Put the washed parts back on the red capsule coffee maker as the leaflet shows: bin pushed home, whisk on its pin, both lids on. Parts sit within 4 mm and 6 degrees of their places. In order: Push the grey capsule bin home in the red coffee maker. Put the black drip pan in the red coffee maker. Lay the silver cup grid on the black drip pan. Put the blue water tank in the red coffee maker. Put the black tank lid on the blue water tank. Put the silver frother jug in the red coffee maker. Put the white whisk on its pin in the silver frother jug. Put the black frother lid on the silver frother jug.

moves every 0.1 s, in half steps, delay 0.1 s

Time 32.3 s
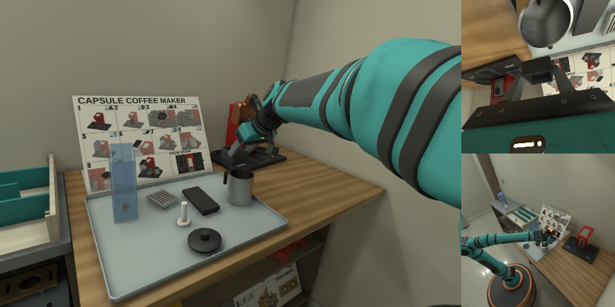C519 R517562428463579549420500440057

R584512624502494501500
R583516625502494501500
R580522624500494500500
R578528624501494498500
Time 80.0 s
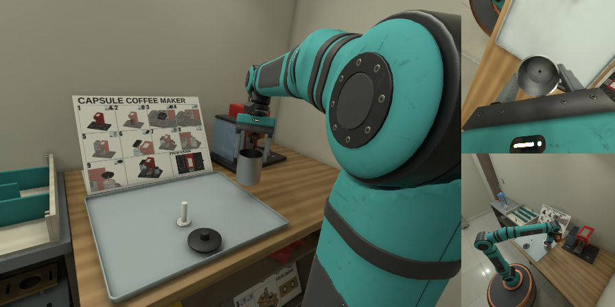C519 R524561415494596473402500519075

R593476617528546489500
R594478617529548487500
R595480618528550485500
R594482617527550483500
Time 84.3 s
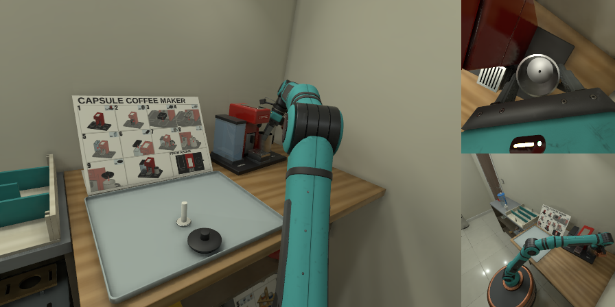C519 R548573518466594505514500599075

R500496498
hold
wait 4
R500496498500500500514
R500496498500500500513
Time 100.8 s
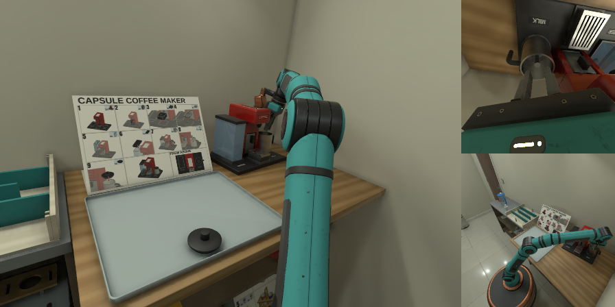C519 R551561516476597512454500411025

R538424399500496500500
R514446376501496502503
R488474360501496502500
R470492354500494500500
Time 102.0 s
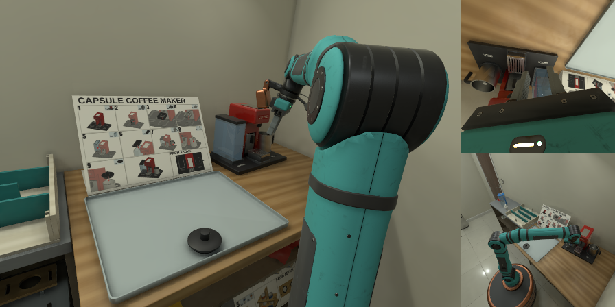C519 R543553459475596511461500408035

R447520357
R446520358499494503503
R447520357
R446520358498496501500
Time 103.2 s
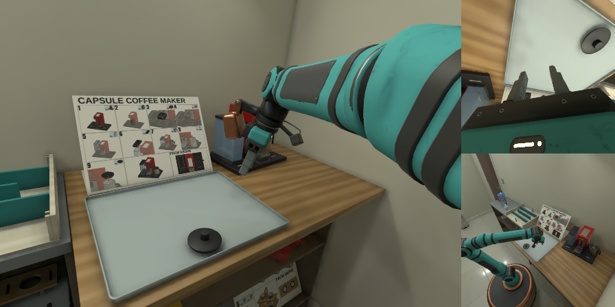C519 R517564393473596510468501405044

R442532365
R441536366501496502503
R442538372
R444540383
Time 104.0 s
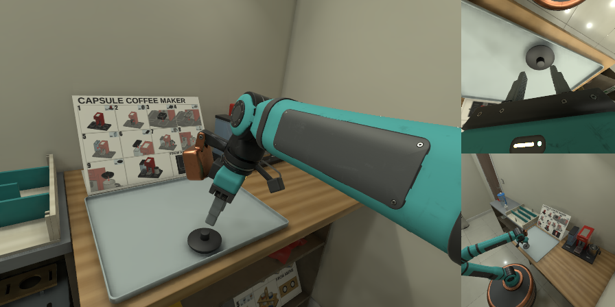C519 R500576357473596509471501404047

hold
hold
hold
hold
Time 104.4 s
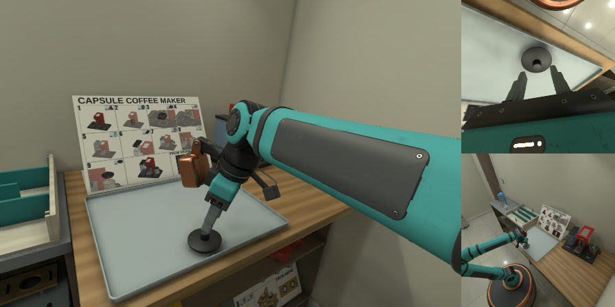C519 R499579356472596508471500404047

hold
R501500502
R501502504
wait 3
R495520504501498502500
R490542507
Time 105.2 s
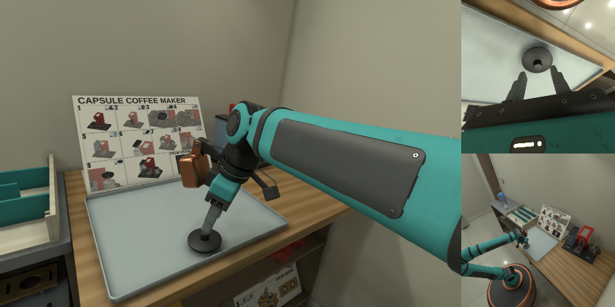C519 R499579357472596508471500404047

R486558508
R485556506
R488540503
hold
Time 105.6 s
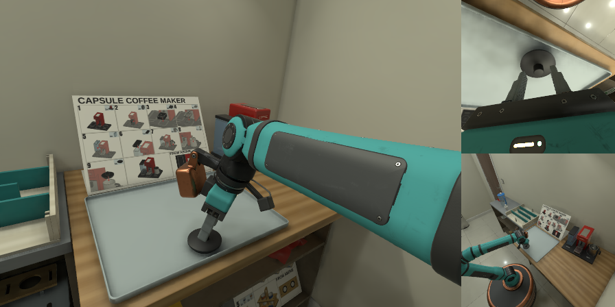C519 R497588358472596508472500404047

R498508501
hold
hold
hold
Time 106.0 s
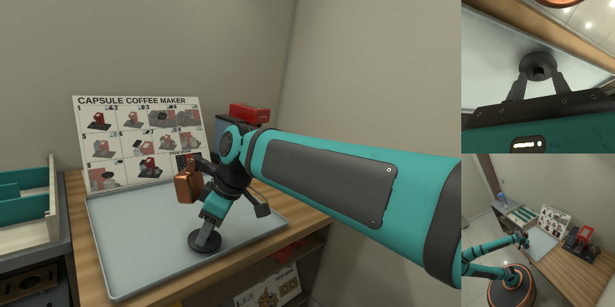C519 R496590358471595508472500404047

R500500500500500500460
R500498500500500500460
R500498500500500500460
R502498499500500500473
hold
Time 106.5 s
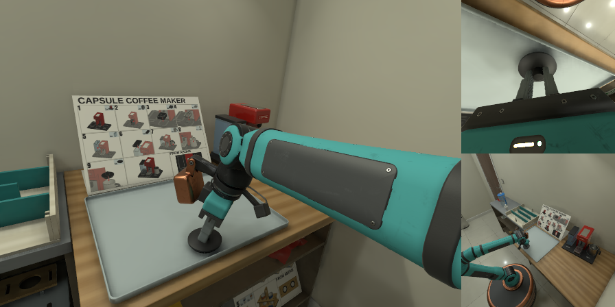C519 R496590358472595508472500404020

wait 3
R501478502
R504458505
R515444523
R530442545500502500500
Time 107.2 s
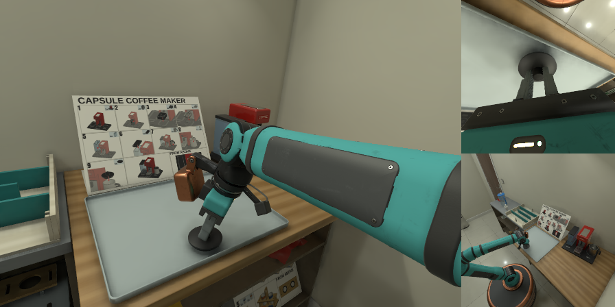C519 R496587358472595508472500404020

R550448577500504500500
R565454602
R577460617500506500500
R582464625499506498500
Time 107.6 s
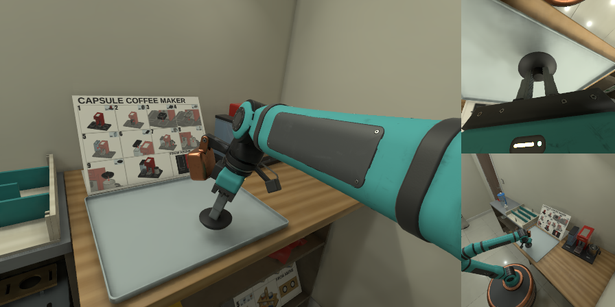C519 R504578370471595509471500404020

R582464629501506497500
R580464632501506497500
R578464632
R575466635502506499500
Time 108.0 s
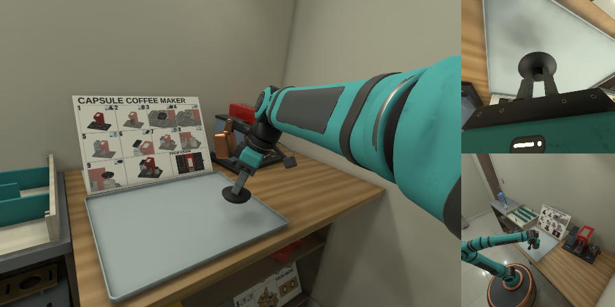C519 R516572390472595509468500405020

R573468636
R571468636502504499500
R569468637499504498500
R567470637499506498500
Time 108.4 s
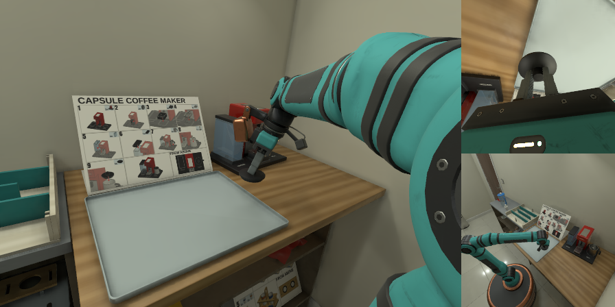C519 R527567412472595510465500406020

R564470638
R564470638502504499500
R563470639502504499500
R563470637502504499500
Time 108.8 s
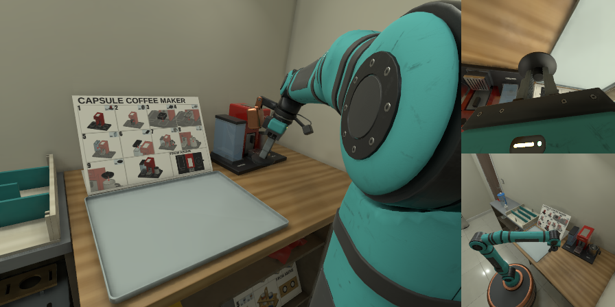C519 R537563434472596510463499407020

R561470637502504499500
R562470637502504499500
R561470637502504499500
R562470637502506499500
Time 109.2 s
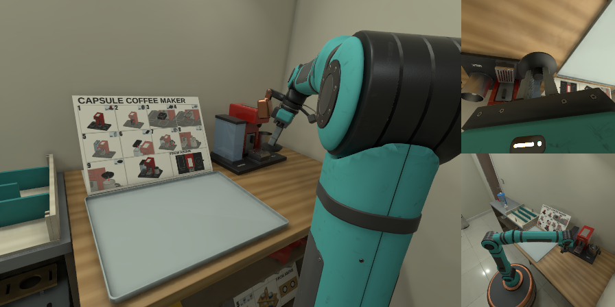C519 R546559453473596511461500408020

R561470637
R560470638500504500500
R555472640500504500500
R549474643501504502500
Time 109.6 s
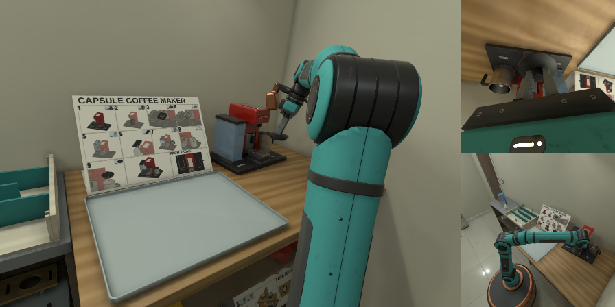C519 R555554475473596512459500409020

R533480645503506501500
R512486644502506499500
R475500635502506499500
R442514619
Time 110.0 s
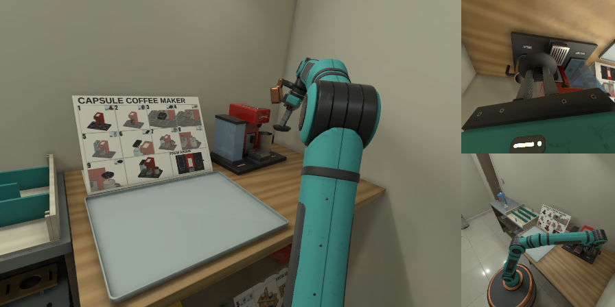C519 R562551498473596513457500410020

R424526595502504499500
R427536568
R446542540
R470544520501502502500
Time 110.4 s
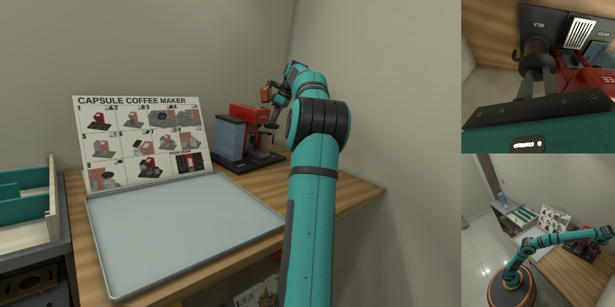C519 R552555515474596513455500411020

R488534506
hold
hold
hold
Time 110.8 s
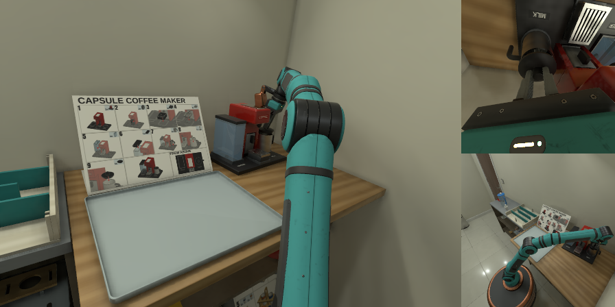C519 R549561518474596514454500411020

hold
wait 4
R499494494
hold
hold
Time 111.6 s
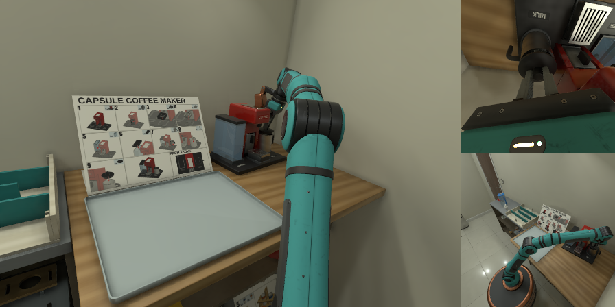C519 R549561518474596513454500411020

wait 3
R498500496
R498504496
R498508496
R498508496
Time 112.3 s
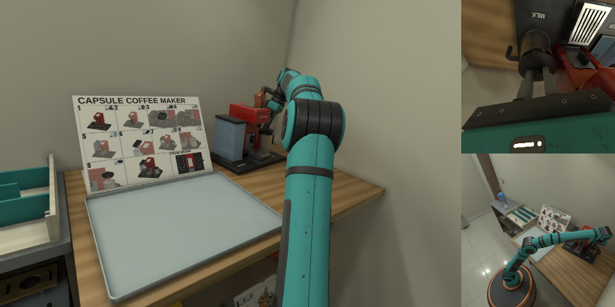C519 R548561518474596513454500411020

R498510496
R500510496
R501512497
R501508497
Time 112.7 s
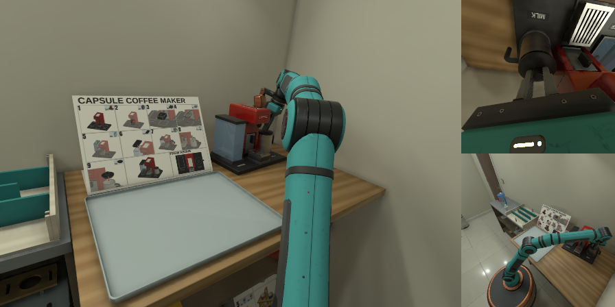C519 R548564518474596514454500411020

R501504497
hold
hold
R499500498502500499515
R499500498502500499514
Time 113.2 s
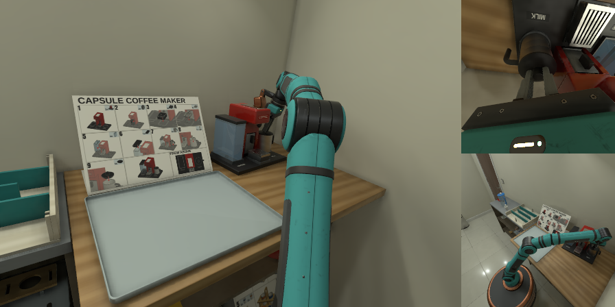C519 R548565518474596513454500411020

hold
hold
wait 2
R505478493501500502505
R512458489501500502512
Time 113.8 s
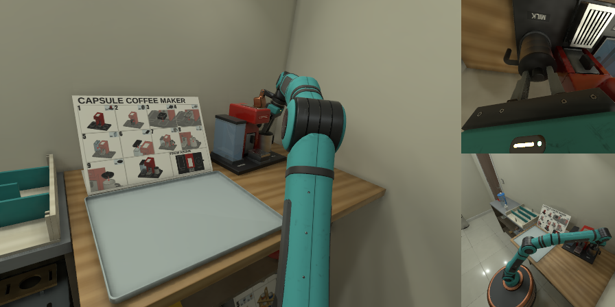C519 R548565518474596514454500411034

R522436482
R530422471500500500511
R543416453
R554412436500498500509
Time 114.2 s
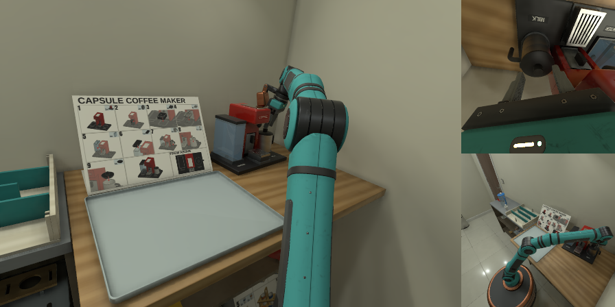C519 R551558516473595514454500411057

R563414422
R565420421500500500504
R553436432
R540454450
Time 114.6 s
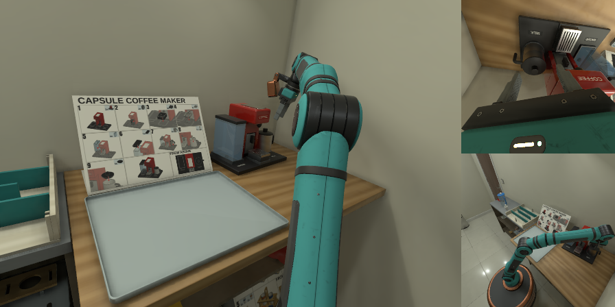C519 R560545505473595514454500411070

R522472468
hold
hold
hold
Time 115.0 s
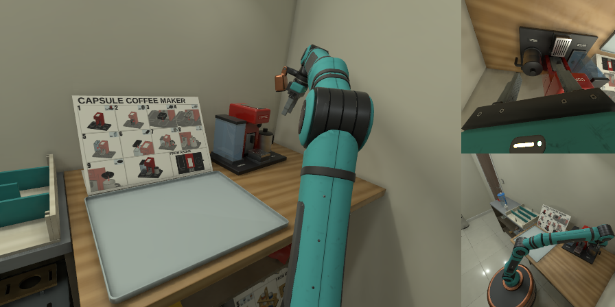C519 R565539499473595514454500411070

hold
hold
hold
hold
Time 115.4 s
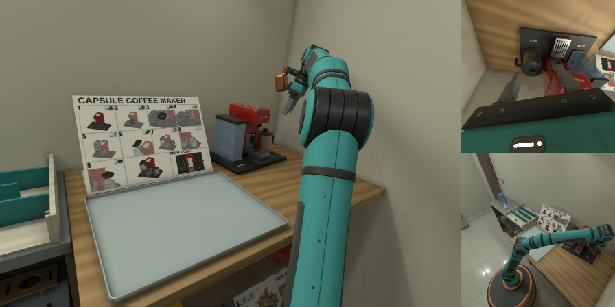C519 R565539499473595514454500411070

hold
hold
hold
hold
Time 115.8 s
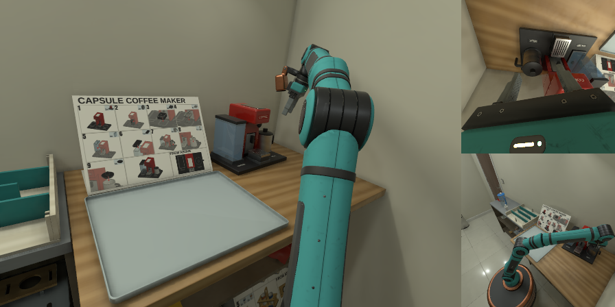C519 R565539499473595514454500411070

done
